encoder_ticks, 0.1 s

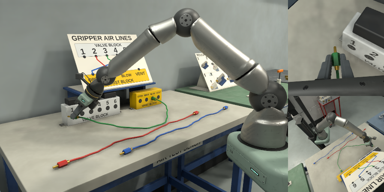R joints 30 43 11 86 -28 11 22, 716 -283 943, 60 -24 -76, -37 -93 0, 17. Torso joints 510. Base. Camera 594 714 1262, -17 -96 -24, -99 17 0
2392,2542,2171,3032,1734,2178,2299,17,510,0,0,2048

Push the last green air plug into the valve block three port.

2318,2512,2075,3061,1750,2175,2382,0,510,0,0,2048
